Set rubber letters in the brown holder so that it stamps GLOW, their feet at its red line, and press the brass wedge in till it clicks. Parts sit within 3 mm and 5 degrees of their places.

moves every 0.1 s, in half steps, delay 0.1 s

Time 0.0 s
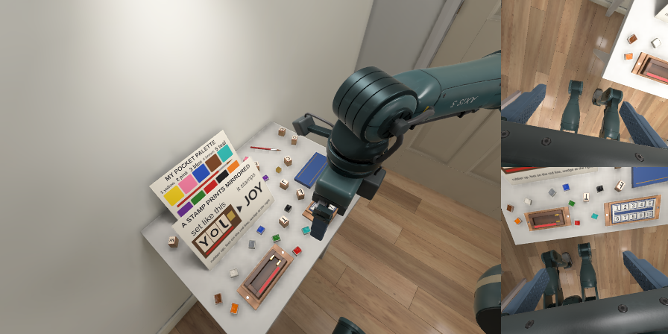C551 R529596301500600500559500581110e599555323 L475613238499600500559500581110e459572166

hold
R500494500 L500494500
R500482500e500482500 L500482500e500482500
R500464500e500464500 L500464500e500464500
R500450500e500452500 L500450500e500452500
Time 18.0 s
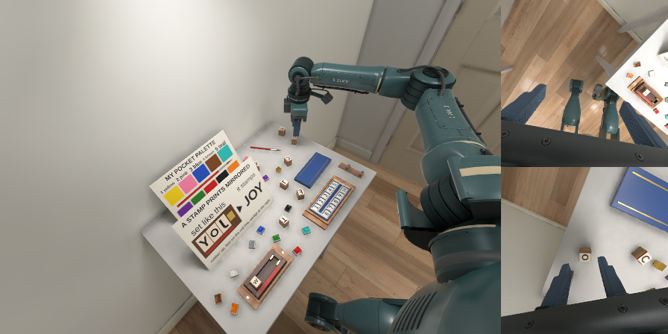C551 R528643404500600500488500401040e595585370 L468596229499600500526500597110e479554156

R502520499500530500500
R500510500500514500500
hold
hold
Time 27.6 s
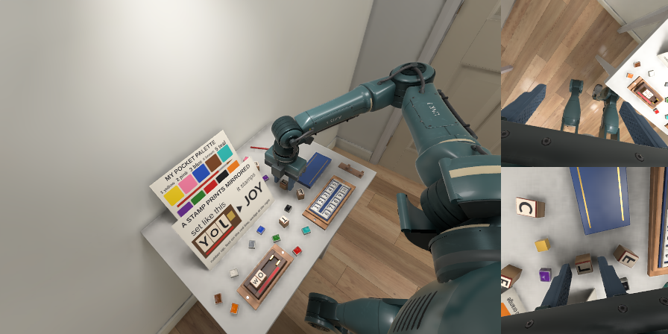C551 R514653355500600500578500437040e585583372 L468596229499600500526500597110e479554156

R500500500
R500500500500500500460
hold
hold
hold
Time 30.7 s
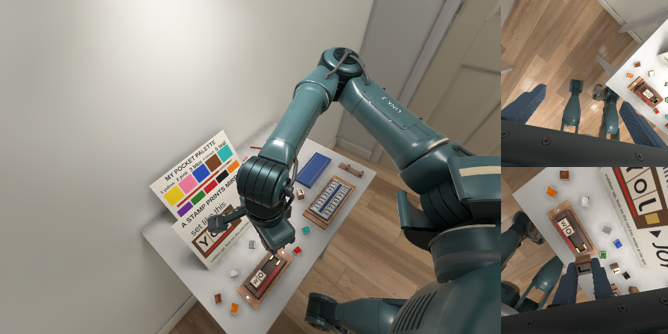C551 R499626297501600500444500583021e538567361 L468596229499600500526500597110e479554156

R495570474499464503500
R495544485499478503500
R497518493498488501500
R499506498500496500500
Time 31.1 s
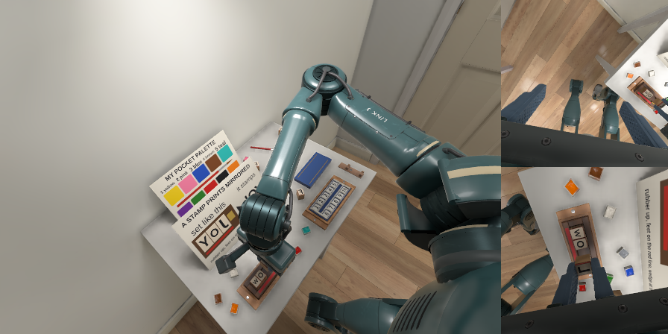C551 R498640292500600500425500566021e531574358 L468596229499600500526500597110e479554156

R500500500
hold
R500500500
R499508498
R497520497
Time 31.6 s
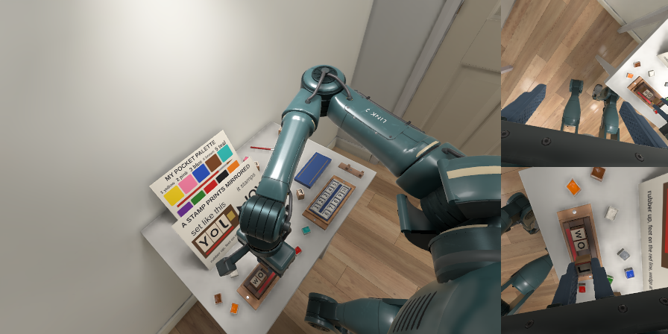C551 R498640292500600500425500566021e531574358 L468596229499600500526500597110e479554156

R497530497
R499536498
R499532498
R499526498
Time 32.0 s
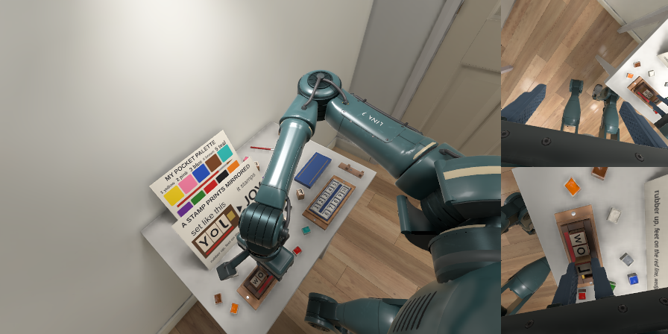C551 R497646291500600500425500566021e529578357 L468596229499600500526500597110e479554156

R498520496
R497518497
R497510497
hold
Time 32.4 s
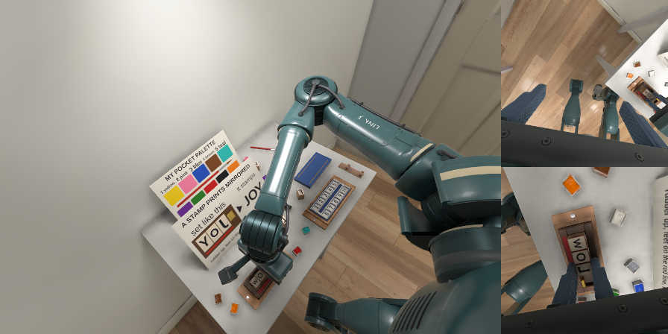C551 R497650291500600500425500566021e528579357 L468596229499600500526500597110e479554156

hold
R499506498498500501512
hold
hold
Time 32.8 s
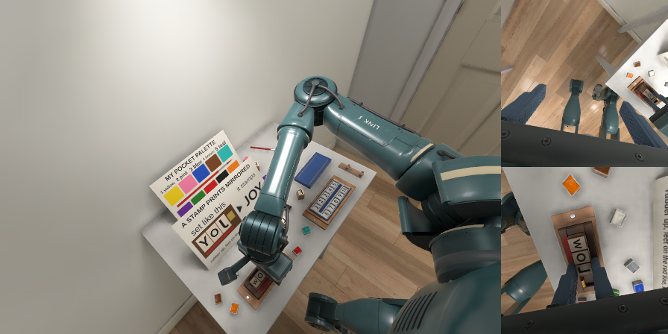C551 R497650291500600500425500566031e528579356 L468596229499600500526500597110e479555156

hold
hold
R498500501
hold
hold
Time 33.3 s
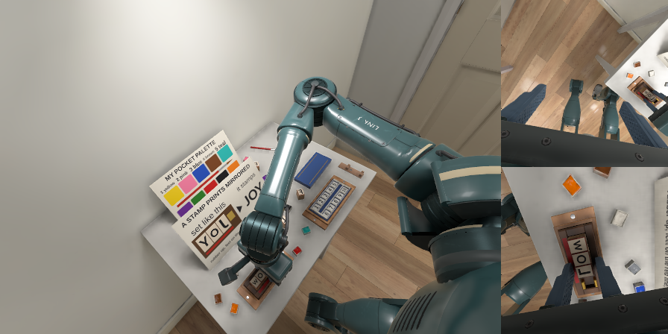C551 R497650291500600500425500566033e528579357 L468596229499600500526500597110e479554156

hold
R500486500
R501472502500502500500
R503458516500510500500
R506454537500522500500e539472524
